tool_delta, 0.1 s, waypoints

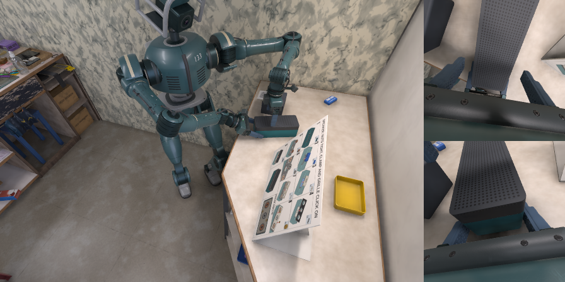R 189 812 800, 89 46 -1, -1 0 -100, 80. L 234 722 799, 0 100 0, -1 0 -100, 100. Base. Camera 830, -4 74 67, 100 6 0

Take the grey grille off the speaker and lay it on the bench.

R499498500500500500490 L497500515500499500500 B500500500
